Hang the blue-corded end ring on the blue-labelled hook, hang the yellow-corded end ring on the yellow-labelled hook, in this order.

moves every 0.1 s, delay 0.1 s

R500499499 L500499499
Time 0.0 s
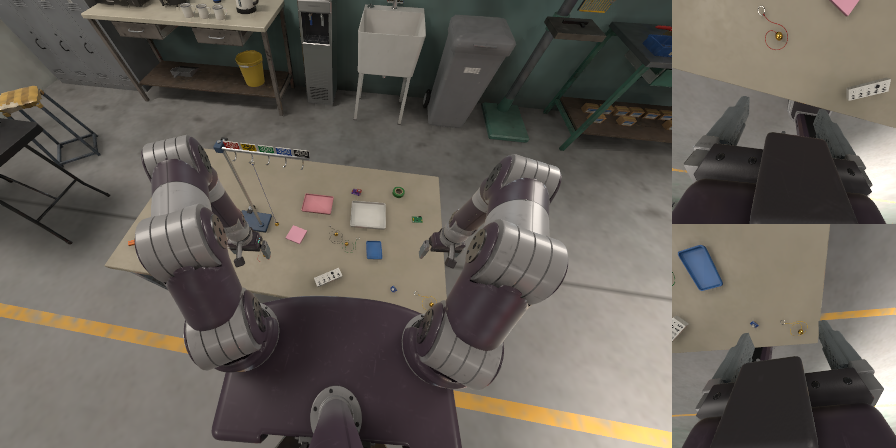C559 R588706339500600499600500493094e577582319 L424705340500600499600500493094e429579328

B500505500
B500517500
B500532500
B500544500
B500551500
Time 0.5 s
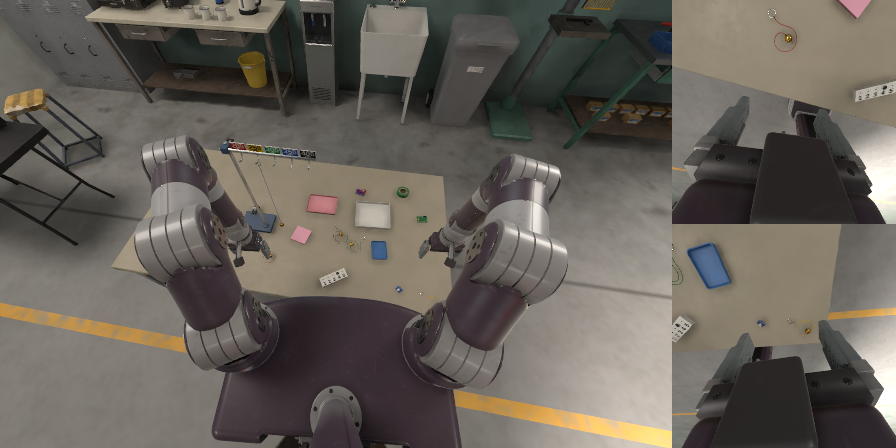C559 R586706339499600499600501493094e576582319 L422704340499600499600501493094e428579328

B500551499
B501544499
B501531500
B500516500
hold
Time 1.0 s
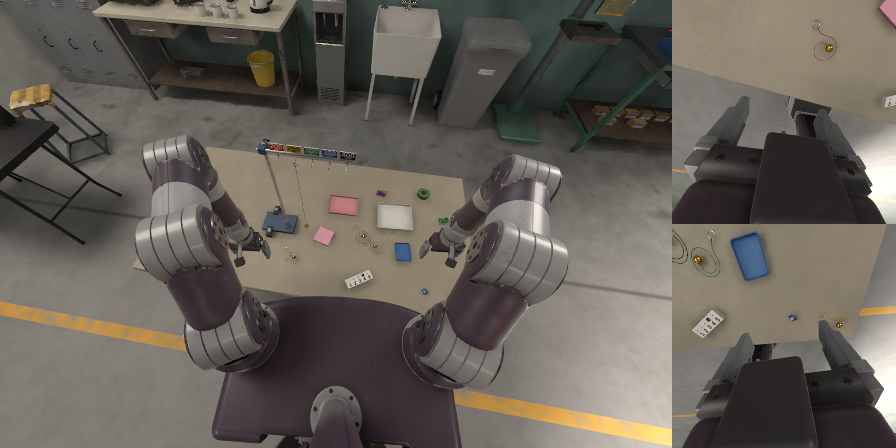C559 R590705338500600499600500493094e582582318 L426705340501600499600499493094e433579327

hold
hold
hold
hold
hold
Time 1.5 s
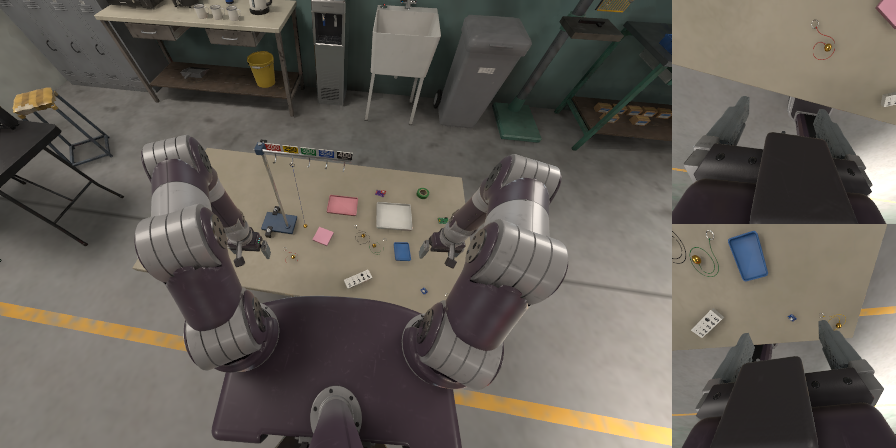C559 R588706339499600499600501493094e576582319 L423705340500600499600500493094e428579328

hold
hold
hold
L501499499501500500460
L501498500502500501460
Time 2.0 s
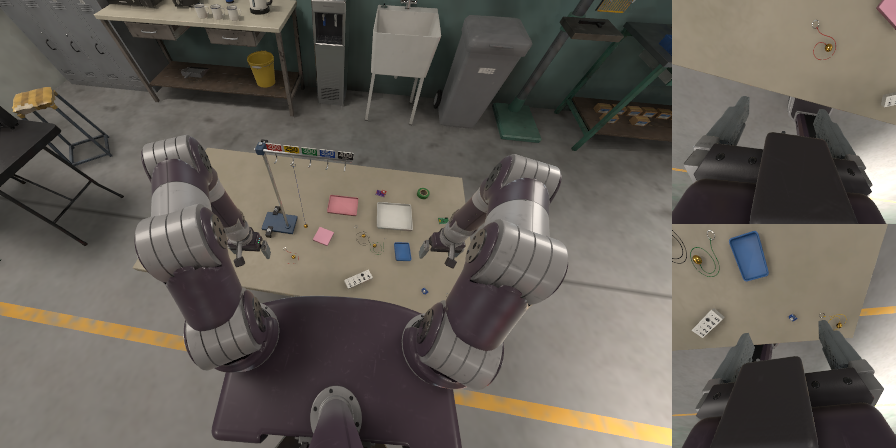C559 R588706339500600499600500493094e577582319 L424705340500600500600500493094e429579328

L503494502505500502460
L506490505510500503475
L511485508514500504500
L514479510517500504500
L515476511518501503500
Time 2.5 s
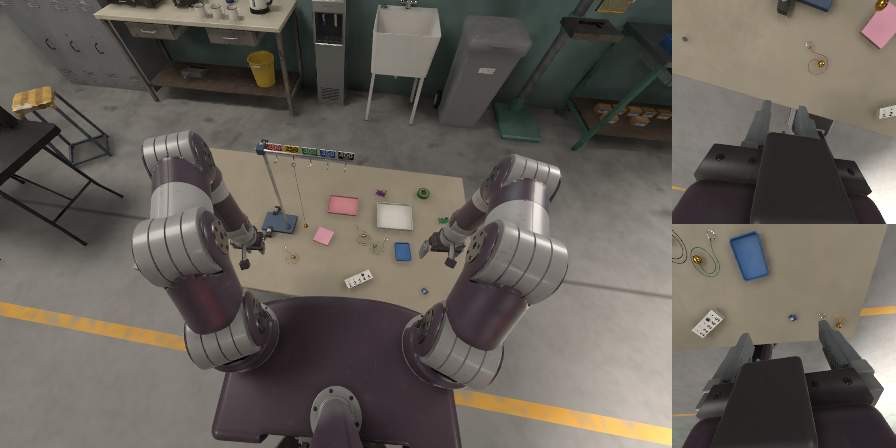C559 R588706339500600499600500493094e578582319 L428700343495598517600506494037e433575325

L516475513518501502500
L516475514518502501500
L516474514518502499500
L517474514518502498500
L517474514518503498500
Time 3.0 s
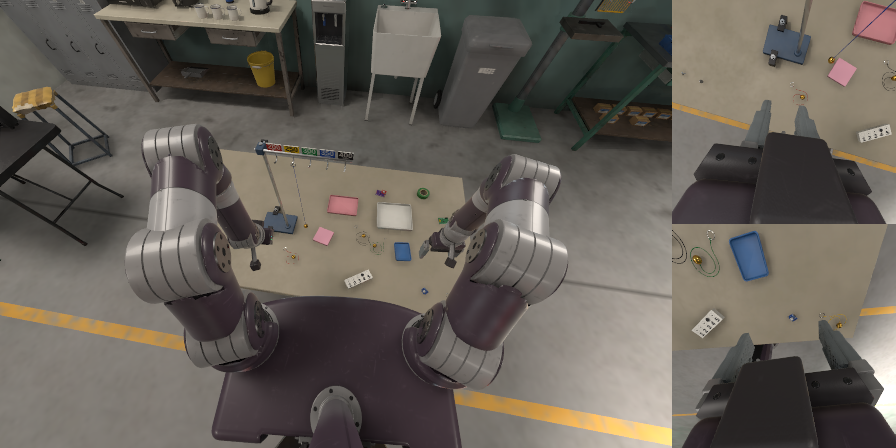C559 R588706339500600499600500493094e577582319 L436686351493587549599511495037e441567320

L517474514519503497500
L517474514519503496500
L516475513518503496500
L516475514518503496500
L516474514518503496500
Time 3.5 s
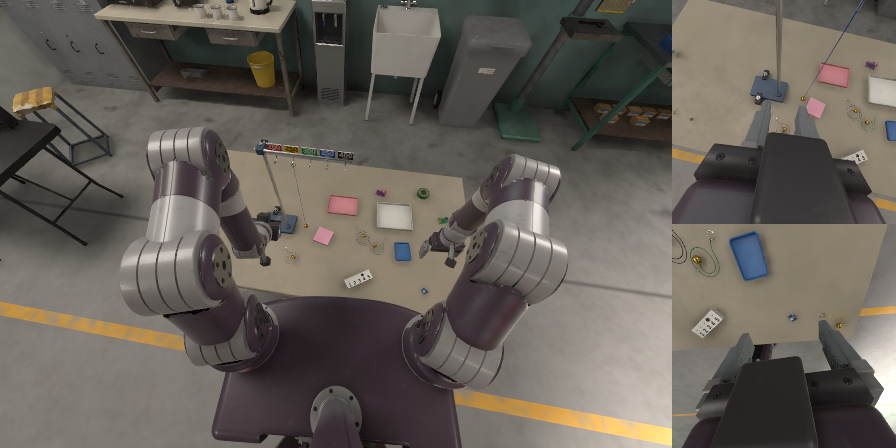C559 R588706339500600499600500493094e577582319 L446672359500565576599508493037e445565316

L517474514519503496500
L517474514519504496500
L517474514518504496500
L516475513518503496500
L516475513518504496500
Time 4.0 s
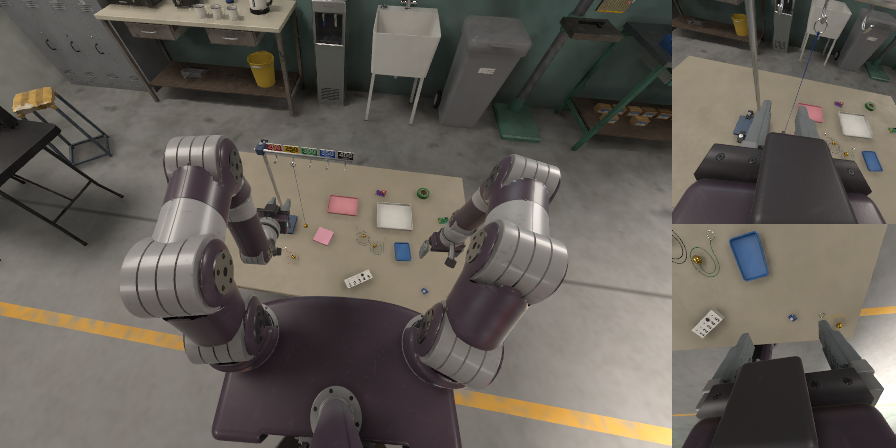C559 R588706339500600499600500493094e577582319 L455657367509536593599503489037e450567315

L516475513518504496500
L515475512518504495500
L513479510516503496500
L511483508513502497500
L507490504508502498500
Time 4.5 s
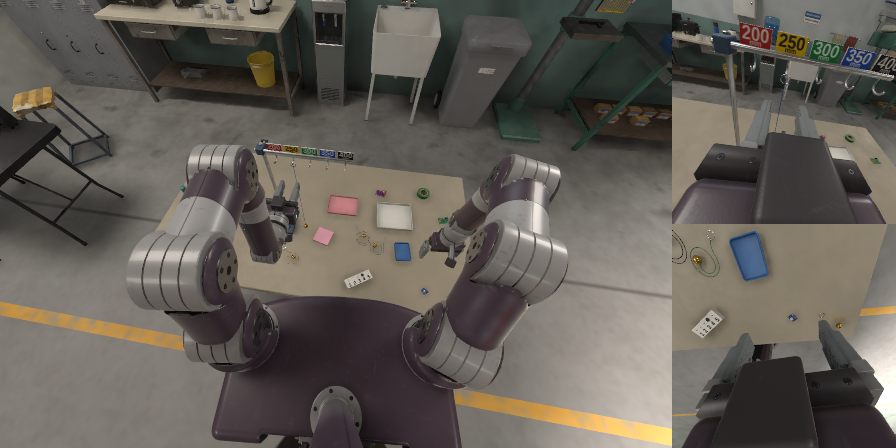C559 R588706339500600499600500493094e577582319 L463645374516505599599500484037e454573317

L502495501
hold
L499499499501500500500
hold
hold
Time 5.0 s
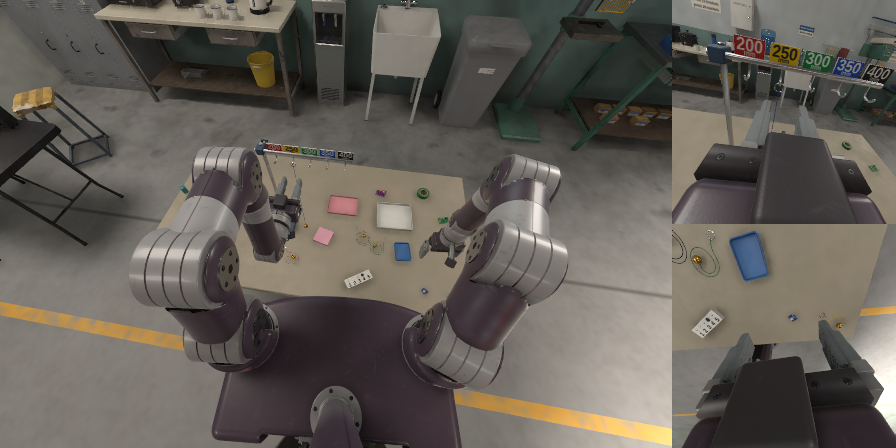C559 R588706339500600499600500493094e577582319 L465643375517500599599500483037e455575318

hold
hold
L499499498
L498498498e499499503
hold
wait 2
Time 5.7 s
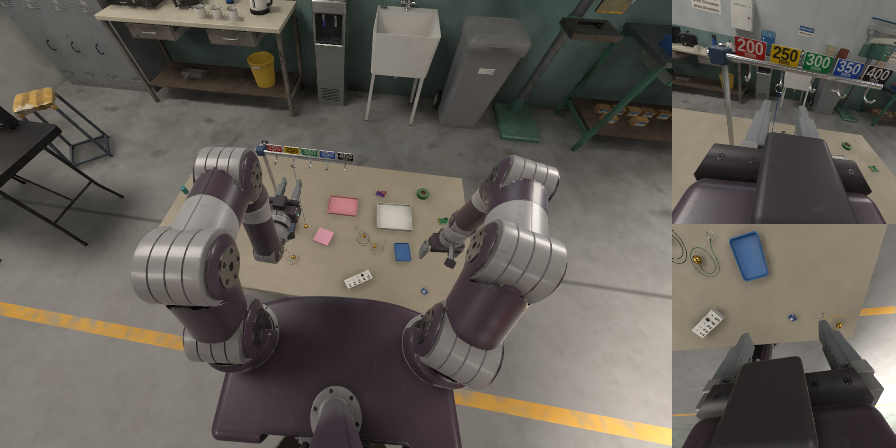C559 R588707339500600499600500493094e577583319 L464644375517500599599500483037e455576319

hold
L499497503
L498495509
L498493515
L498492519499499500500
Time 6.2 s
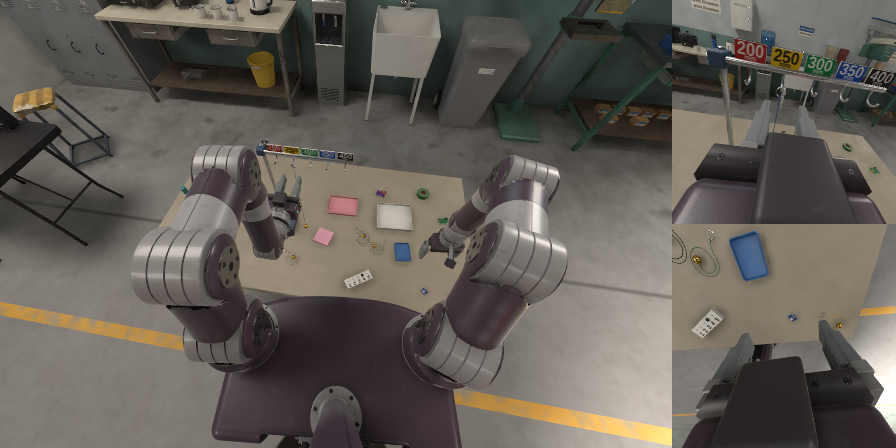C559 R588707339500600499600500493094e577583319 L464643378517500598598500483037e454575319

L499494517
L500496514
L501497511
L501498509
L501499506
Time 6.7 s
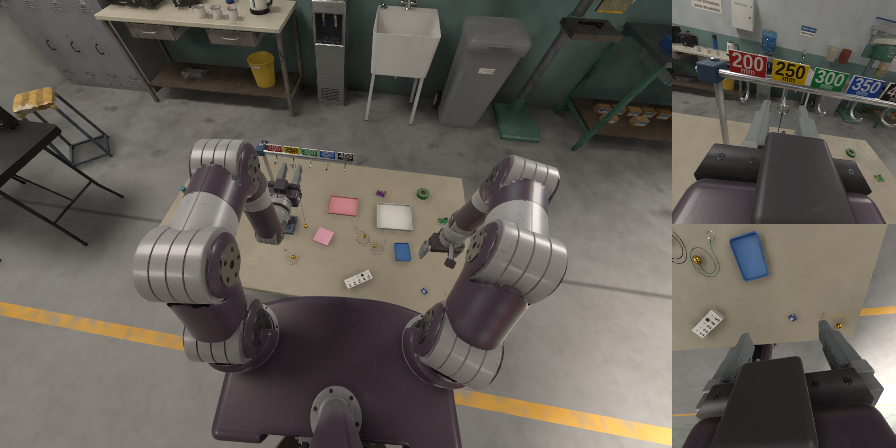C559 R588707339500600499600500493094e577583319 L464640387516500599599500484037e454572319

L500499504
hold
hold
L499499498500500500476
hold
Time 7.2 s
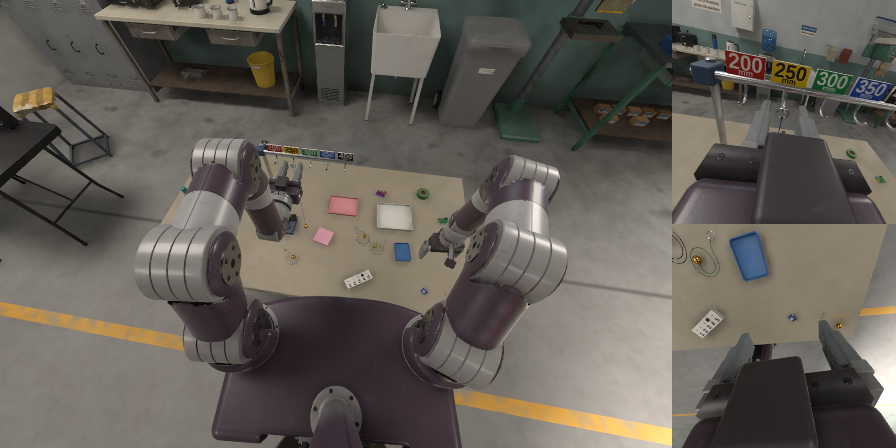C559 R588707339500600499600500493094e577583319 L464641388516501599599500484037e455573320

hold
L500499499500500500493
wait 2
L499500499500500499504
hold
L499500499500500500500
hold
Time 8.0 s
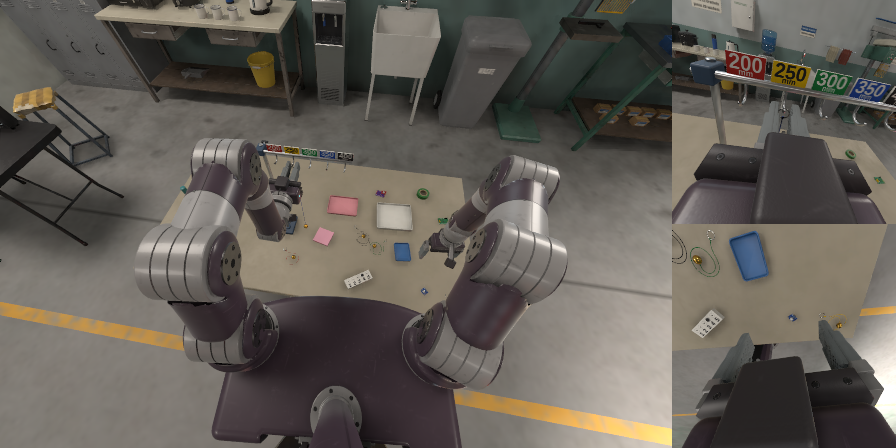C559 R588707339500600499600500493094e577583319 L464640389516500599599499484017e455573320

hold
hold
hold
hold
hold
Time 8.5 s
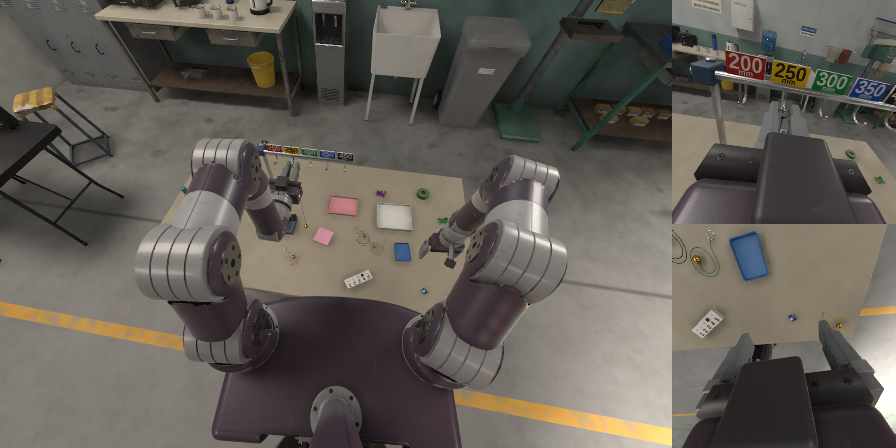C559 R588707339500600499600500493094e577583319 L464640389516500599599500484017e455573320

L499498498496500501500
L498497497492499501500
L498496495488499502500
L499495494484500503500
L499495493482500503500
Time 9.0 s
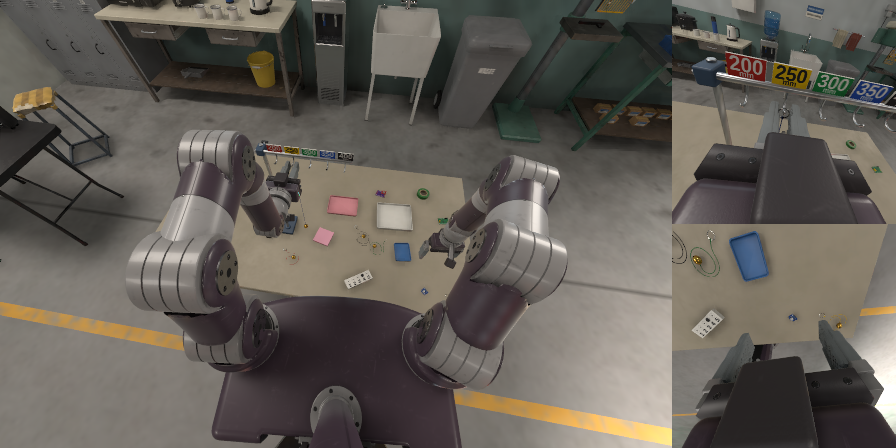C559 R588707339500600499600500493094e577583319 L464640387516512598599500484017e455566316

L498495492482500502500
L498494492485500502500
L498493491489500502500
L498493489493500501500
L499494488
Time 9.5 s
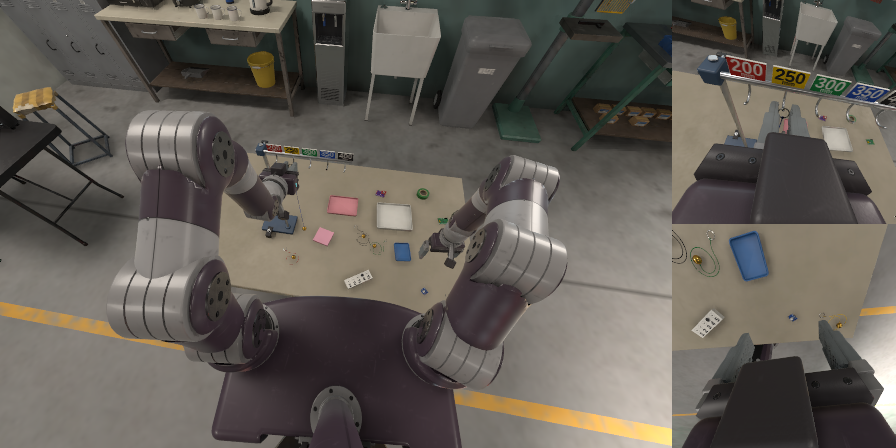C559 R588707339500600499600500493094e577583319 L463637383514541590599500484017e454550305

L503495489
L508496490
L514498493
L518499495
L520499496
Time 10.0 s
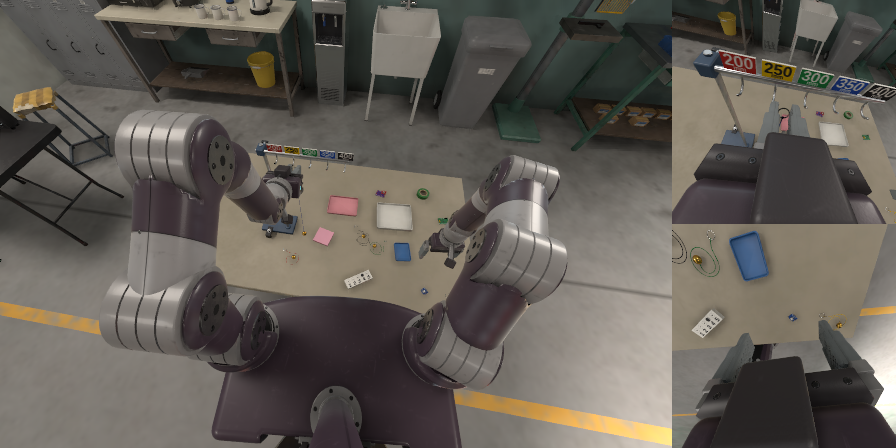C559 R588707339500600499600500493094e577583319 L468635379514542590599500485017e456547300

L520499496
L519499495
L519499495
L519499496
L519499496499501499500
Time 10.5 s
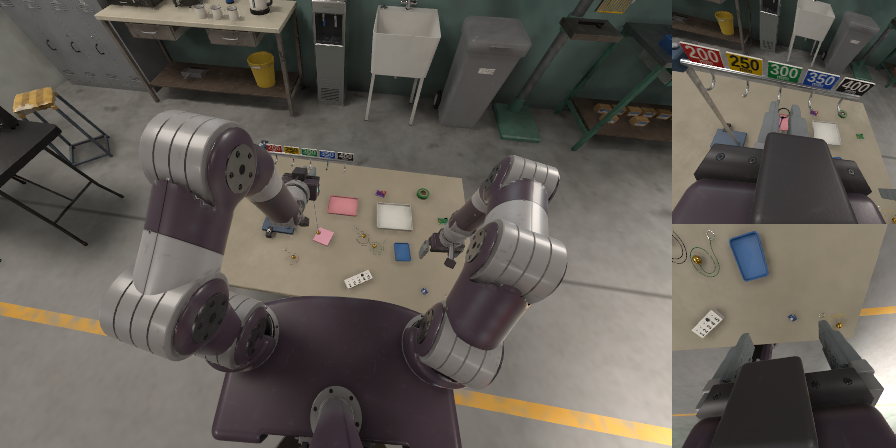C559 R588707339500600499600500493094e577583319 L479635377514542590599500485017e462547299

L519499496
L518499496
L515499496
L510499496
L505499497
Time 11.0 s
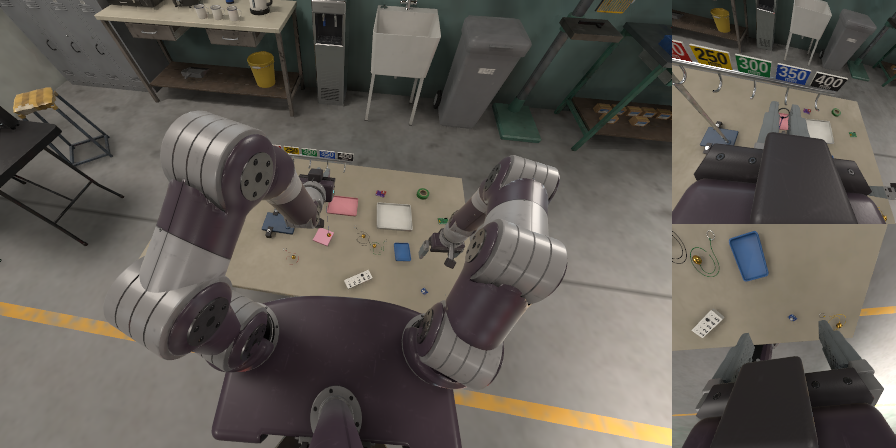C559 R588707339500600499600500493094e577583319 L488635376515543589599499484017e468547298

hold
hold
hold
hold
hold
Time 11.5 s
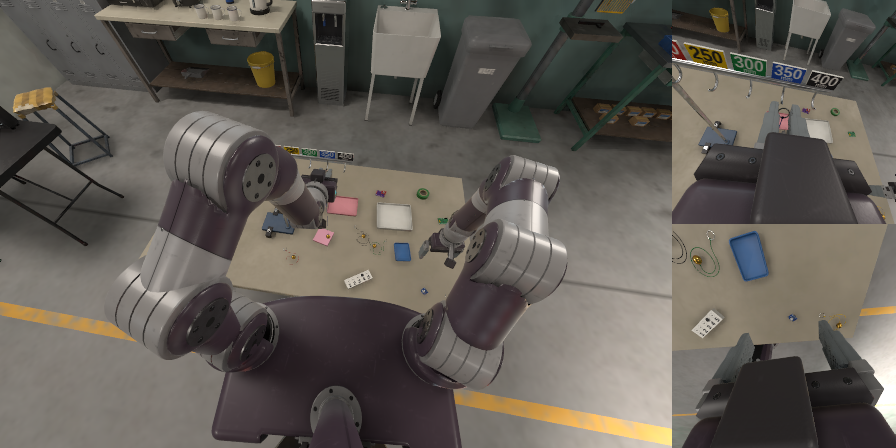C559 R588707339500600499600500493094e577583319 L490635375515543589599499484017e469547297

L499499499
hold
hold
hold
hold
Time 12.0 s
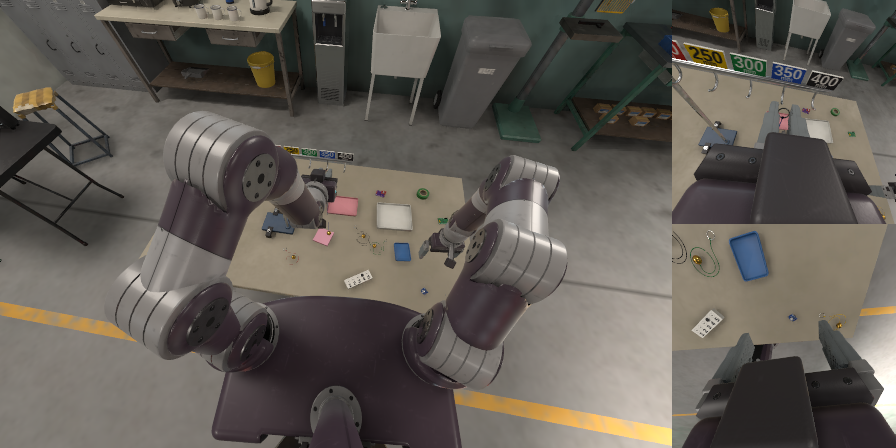C559 R588707339500600499600500493094e577583319 L489635375515543589599499484017e468548297

hold
hold
L499500502
L499502505501500500500
L499504508
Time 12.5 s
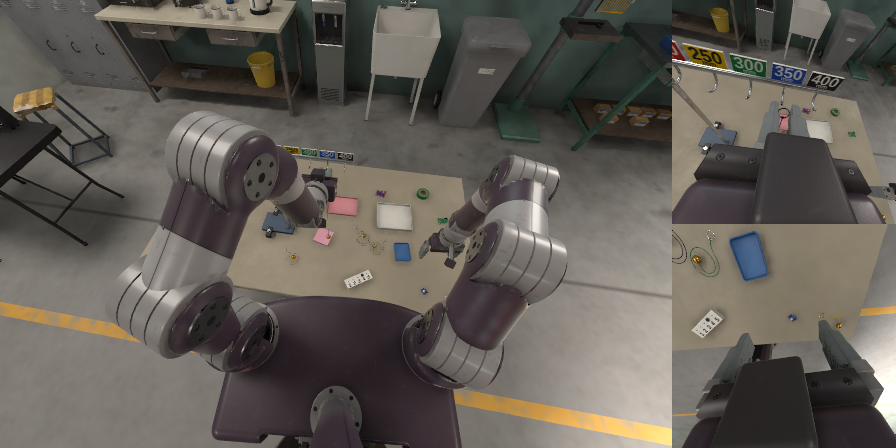C559 R588707339500600499600500493094e577583319 L489635376515543589599499484017e469548298

L500504511502499500500
L500504510504499500500
L500504507507500499500
L500503506510500498500
L500503505513500498500
